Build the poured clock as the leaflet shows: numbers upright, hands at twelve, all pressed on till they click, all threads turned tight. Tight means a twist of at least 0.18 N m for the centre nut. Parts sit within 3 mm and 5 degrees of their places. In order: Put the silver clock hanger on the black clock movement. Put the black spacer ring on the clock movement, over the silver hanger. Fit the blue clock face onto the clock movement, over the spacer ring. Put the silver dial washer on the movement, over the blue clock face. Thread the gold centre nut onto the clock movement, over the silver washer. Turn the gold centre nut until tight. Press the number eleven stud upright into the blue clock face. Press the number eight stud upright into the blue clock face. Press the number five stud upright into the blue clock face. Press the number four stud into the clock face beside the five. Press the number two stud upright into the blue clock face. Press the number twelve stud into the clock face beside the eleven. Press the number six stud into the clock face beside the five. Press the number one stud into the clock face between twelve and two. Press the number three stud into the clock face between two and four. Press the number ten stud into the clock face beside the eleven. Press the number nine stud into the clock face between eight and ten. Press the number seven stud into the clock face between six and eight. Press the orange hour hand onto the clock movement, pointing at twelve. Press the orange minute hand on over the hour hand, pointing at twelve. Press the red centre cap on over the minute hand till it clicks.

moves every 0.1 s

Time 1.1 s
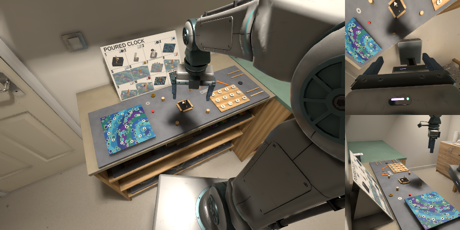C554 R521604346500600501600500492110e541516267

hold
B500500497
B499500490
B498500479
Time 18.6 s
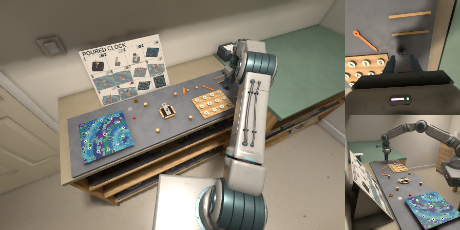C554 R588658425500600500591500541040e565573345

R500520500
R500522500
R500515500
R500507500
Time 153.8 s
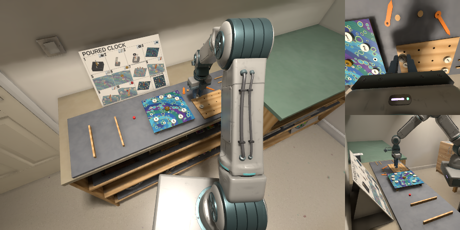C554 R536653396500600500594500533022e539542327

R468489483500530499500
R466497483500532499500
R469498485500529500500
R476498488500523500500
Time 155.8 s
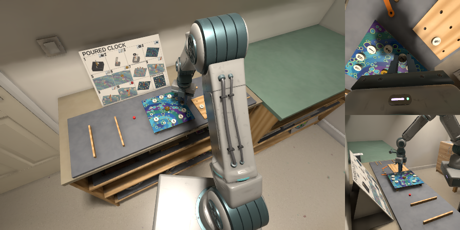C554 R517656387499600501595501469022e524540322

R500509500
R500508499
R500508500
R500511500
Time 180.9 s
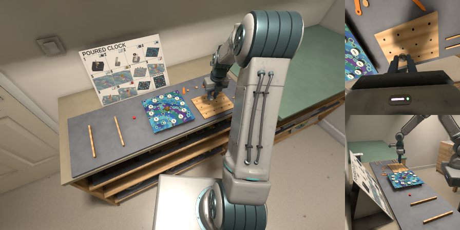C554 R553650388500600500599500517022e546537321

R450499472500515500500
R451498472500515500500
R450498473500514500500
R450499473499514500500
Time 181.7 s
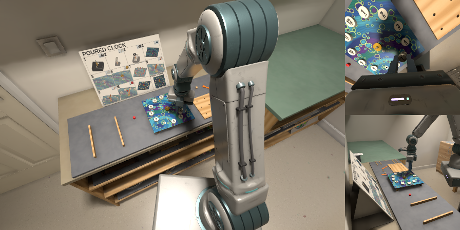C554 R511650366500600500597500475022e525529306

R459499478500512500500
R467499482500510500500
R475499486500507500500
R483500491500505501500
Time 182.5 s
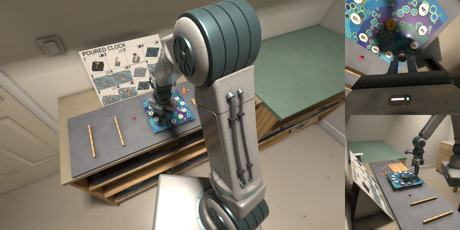C554 R494649356500600500591500460022e517528301

hold
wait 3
R501506500500503500500
R501513500501504500500
R500517500
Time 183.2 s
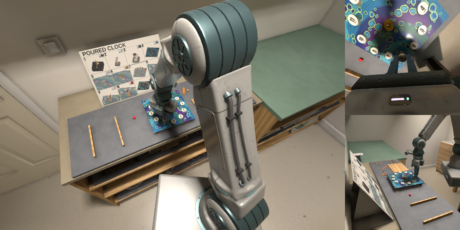C554 R494651357500600500590500457022e516529302

R500515500
R500513500
R500510501
R500509501
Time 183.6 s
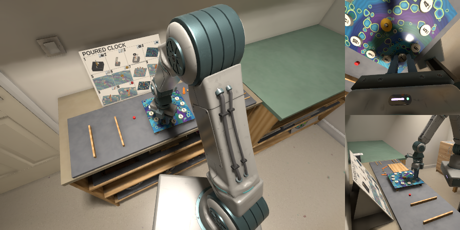C554 R494657357500600501590501456022e515531305

R501509500
R501509500
R501510501
R501510501
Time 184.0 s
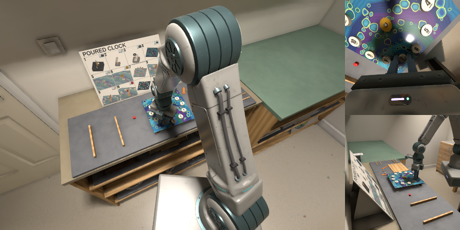C554 R494659357499600501590501456023e514532307

R501508500500501500500
R501503500
R501498500
R501497500
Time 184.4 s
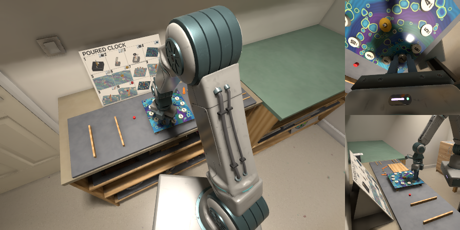C554 R494659357499600501590501456022e515532306

hold
hold
R499498501500500500500
hold
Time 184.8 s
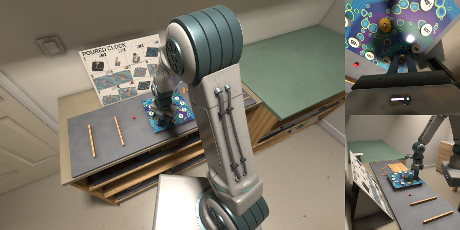C554 R494658357499600501590501456022e514532306

R500499500
R500499500500500500510
R500499500500500500509
hold
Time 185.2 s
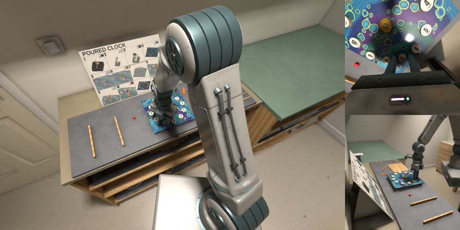C554 R494658357500600500590501456031e514532306

hold
R500498500
R500487500
R502476504500499500500
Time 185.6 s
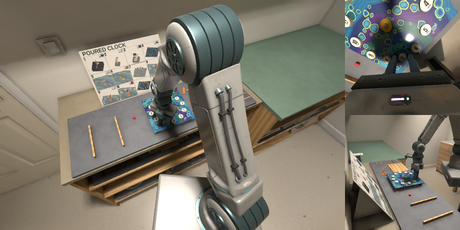C554 R494656357500600500590500456031e515531304

R509474518500496500500
R516480534500493500500
R520490546500491500500
R523497549500490500497
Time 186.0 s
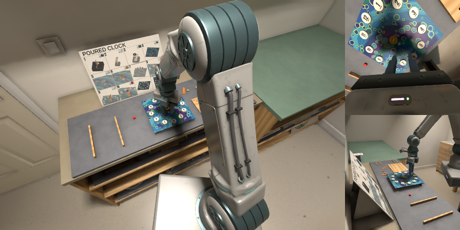C554 R499648368500600501593501464031e519531307

R524500550500489500500
R524500550500489500500
R523500550500490500500
R523500550500490500500
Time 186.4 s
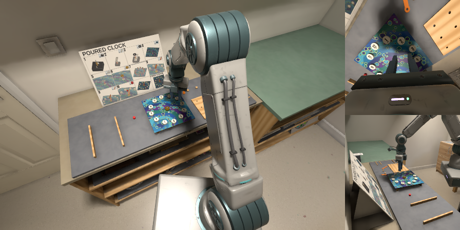C554 R509647389500600500598500478028e524538320

R523501550500490500500
R523502549500490500500
R521509545500491500500
R518517538501492500500
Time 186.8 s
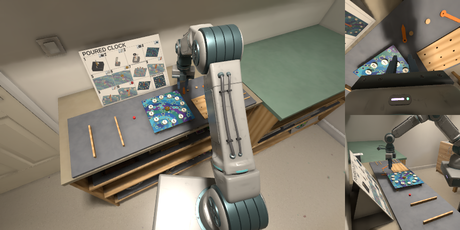C554 R519649409500600499600500492028e529550333

R510524523501495500500
R504525508
R500516500
R500506499
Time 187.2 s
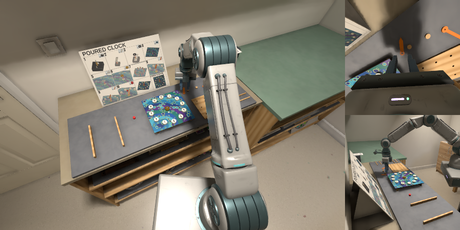C554 R522658415500600500600500497028e530557339

hold
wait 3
R500500500
hold
hold
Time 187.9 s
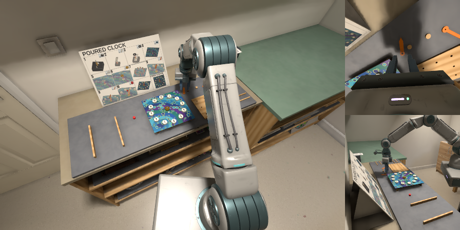C554 R521658415500600500600500496028e530557339

R500511500
R500521500
R499522499
R500515499
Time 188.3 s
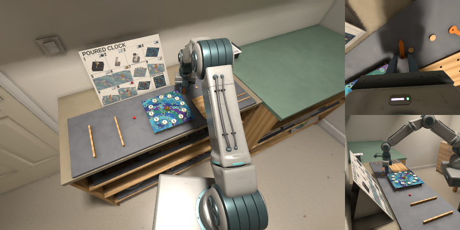C554 R521665415500600500600500496028e529560340

R500507499
hold
hold
R500500500500500500480
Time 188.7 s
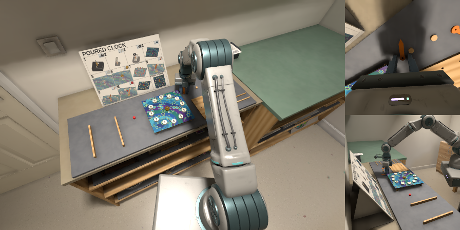C554 R521666415500600500600500496026e529561341

hold
hold
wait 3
R500486500
R499470500500499500500
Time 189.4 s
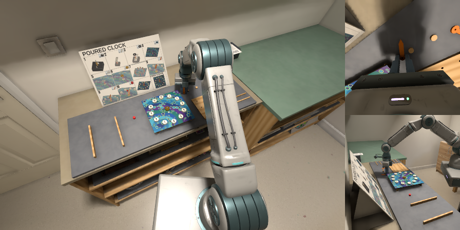C554 R521664415500600500600500496015e529560340

R497456496500498500500
R493454489500496500500
R483467474500491500500
R473485460500486500500
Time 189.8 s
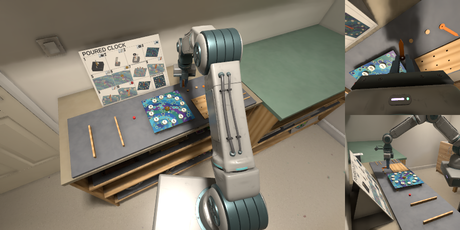C554 R519649412500600501600500501015e529550332

R468497452499483500500
R468500452499482500500
R471500455499484500500
R473499460500486500500
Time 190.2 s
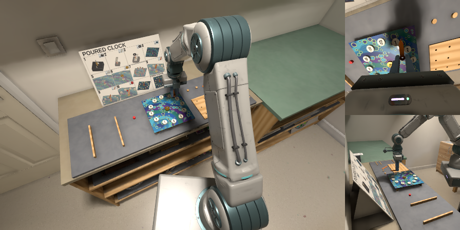C554 R505647391500600500596500527015e526539322

R479499467500488500500
R484500475500491500500
R490500484499494500500
R493500490499496500500
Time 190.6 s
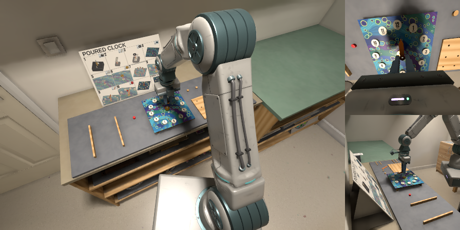C554 R498647380500600500592499540015e524535316

hold
hold
R500500500
hold
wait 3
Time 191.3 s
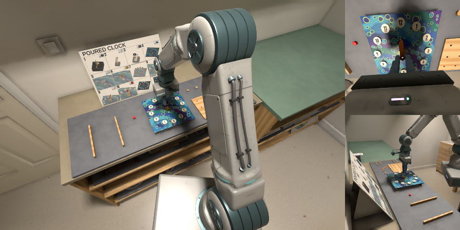C554 R497647378500600500591500541015e524535316

R500504500501502500500
R500508499501503501500
R500511499
R501510500500501500500
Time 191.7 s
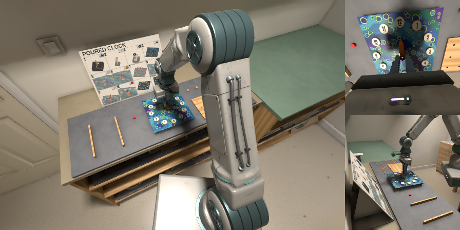C554 R497650378500600501592500539015e523536316

R500511500
R500511500
R500511500
R500509500
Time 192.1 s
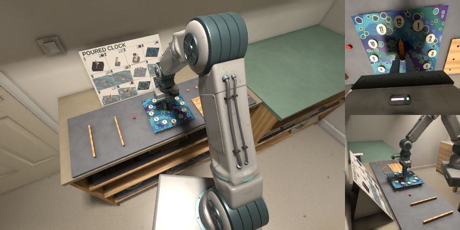C554 R497655378500600501592500539015e522538319

R500508500
R500507500
R500508500
R500510500
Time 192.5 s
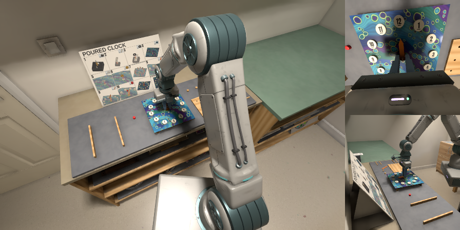C554 R497656379500600501592500539015e522539320

hold
R500508500
R500503500
R500498500
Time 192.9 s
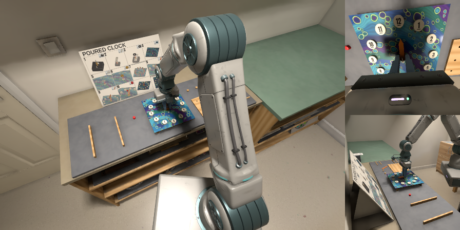C554 R497656379500600501592500539015e522539320

R500497500
hold
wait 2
R500499500
R500501500500500500510
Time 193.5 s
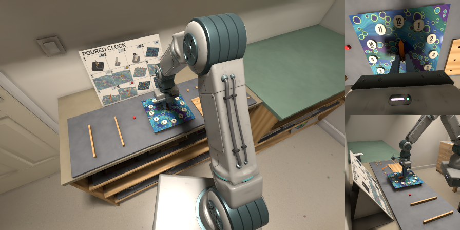C554 R497656378500600500592500539015e522538319

R500501500500500500508
hold
hold
R501498499
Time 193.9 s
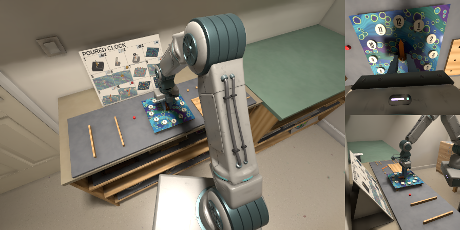C554 R497656379500600501592500539023e522539319

R501487500
R504475503500503500500
R513475513500515500500
R524485523500528500503
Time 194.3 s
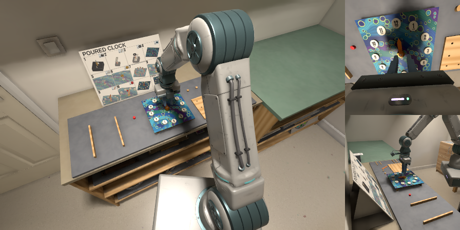C554 R499648381500600501595500531023e524536317

R532495530500537500500
R536499532500540500500
R537500532500540500500
R536500533500540500500
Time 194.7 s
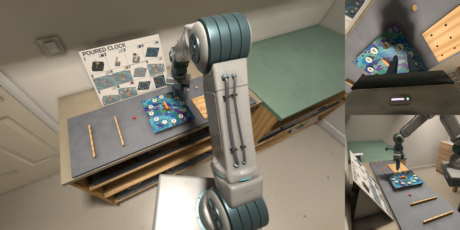C554 R513647393500600500597500477026e525540322

R535501533500540499500
R536501532500541499503
R536501532500540500500
R536500533500540500500
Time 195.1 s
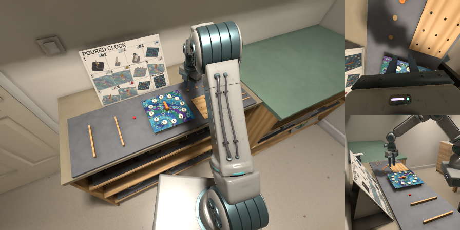C554 R528647406500600500569500427029e527547330

R536500533501540499500
R535501533501540499500
R535501532501540500500
R535502532500540500500
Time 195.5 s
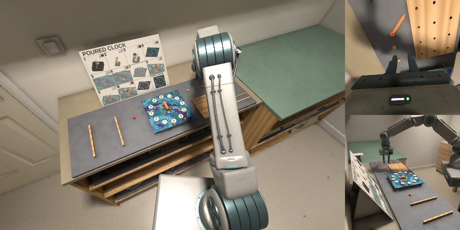C554 R540647418500600500525500403029e530558339

R531509528500535500500
R525518522501528499500
R515524513501517499500
R506525505
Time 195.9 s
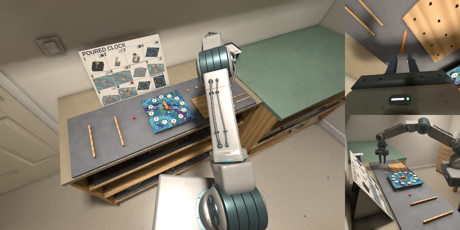C554 R553653429500600500477500403029e534570347

R500517500
hold
hold
R500499500
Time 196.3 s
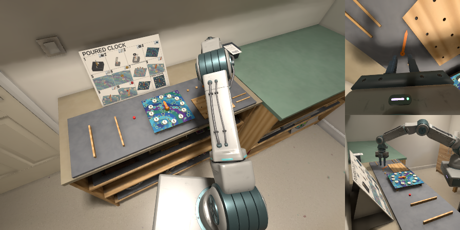C554 R553658429500600500477500403029e534572348

hold
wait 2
R500511500
R500521500
R500522500
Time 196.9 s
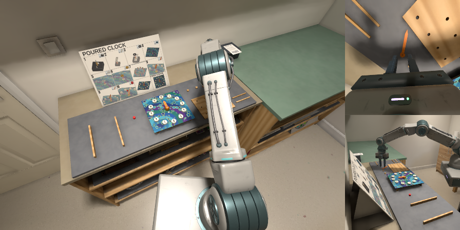C554 R553662429500600500477500403029e534574348

R500515500
hold
R500502500
R500500500
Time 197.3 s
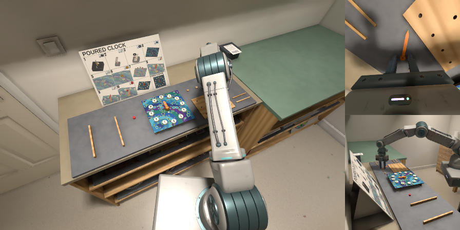C554 R553666429500600500477500403029e534576349

R500500500500500500480
hold
hold
hold
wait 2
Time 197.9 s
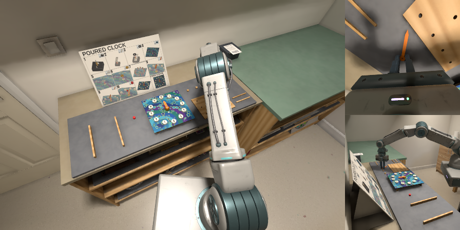C554 R553666429500600500477500403014e534576349

R500486500
R499471500
R497457498500498500500
R494455494500494500500
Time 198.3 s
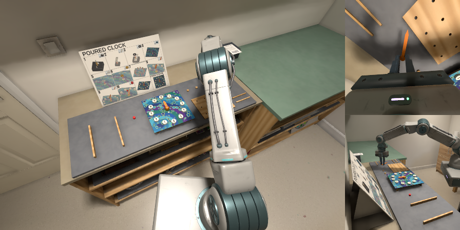C554 R552653429500600500479500402014e534571347

R485467486500481500500
R476484478499468501500
R471496473499461500500
R469499472499459500500
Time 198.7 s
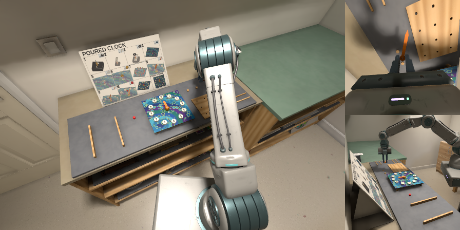C554 R542647420500600500523500403014e531559340

R468500471500459500500
R468500471500459501500
R468499470499459501500
R469499470499459500500
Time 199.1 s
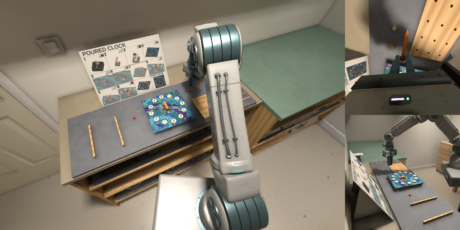C554 R529647408500600500574500432014e528548331

R468500471499460500500
R468500471500460500500
R469499471500459501500e495485483
R469499471499459501500e496486484
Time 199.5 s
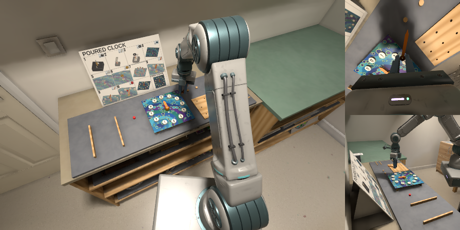C554 R516647396500600501599500484014e527541324

R468500471499460500500
R468500471499460500500
R471499473500463501500
R474499476500467501500
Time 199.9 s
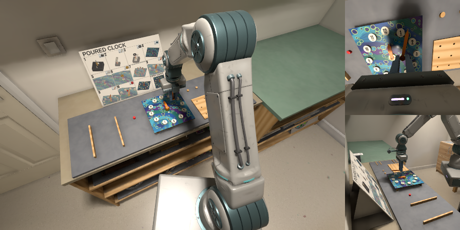C554 R505647386500600500594500533014e526537319

R480500481500473500500
R484500485499479500500
R489500490499486500500
R494500494500492500500
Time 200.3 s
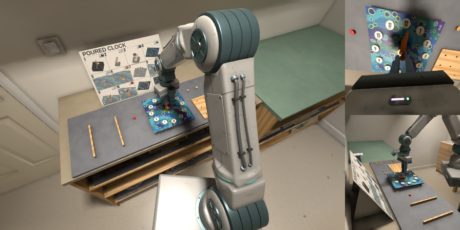C554 R497647379500600500579500562014e525535316

R497500497500496500500
hold
hold
hold
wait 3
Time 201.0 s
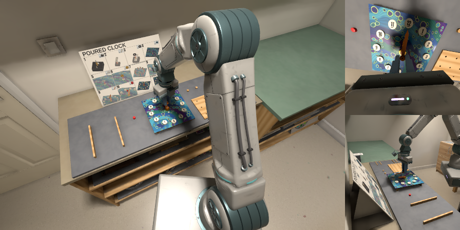C554 R497647378500600500577500563014e525535316

R500505500500501503500
R500510500500502506500
R501512500500502505500
R500511500
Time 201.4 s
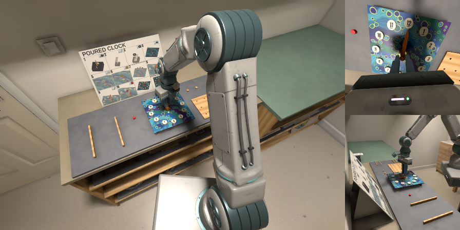C554 R497651378495600500579504562014e527536318

R499511499
R500510500
R501508500
R500506500500500500504
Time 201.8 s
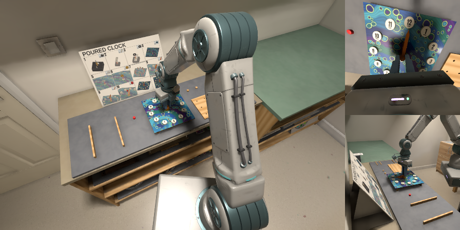C554 R497654378495600500579504562014e527538320

hold
R500501500
hold
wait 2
R500500500500500500510
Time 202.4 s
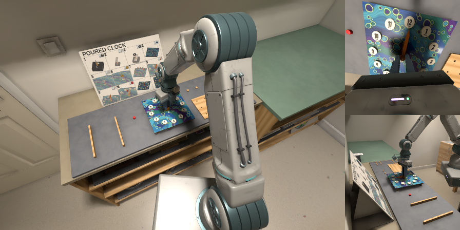C554 R497655378495600500579504562014e527538320

R500500500500500500507
hold
hold
R500498500500500499500
R500494500501500496500
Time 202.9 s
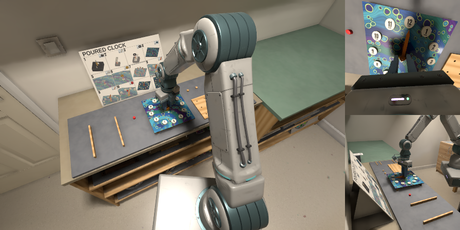C554 R497655378495600500579504562021e526538320

R500492500501500495500
hold
R501498500
hold
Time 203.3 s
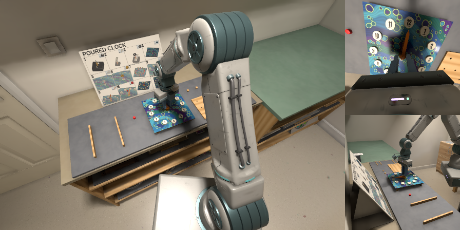C554 R497653378500600501579500562021e524537318

R500499500500500500488
R500500500
hold
hold
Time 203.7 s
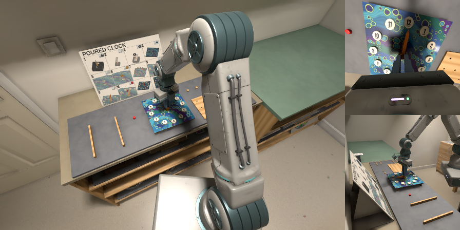C554 R497653378500600501579500562009e524537318

R500502500
R500506500
R500508500
R500508500
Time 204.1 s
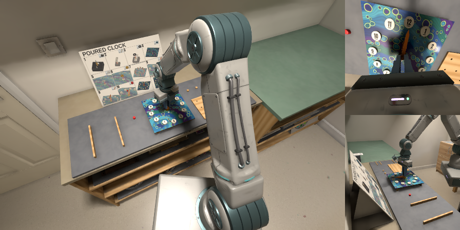C554 R497654379500600501579500562009e524538319

R500509500
hold
R500505500
R500498500
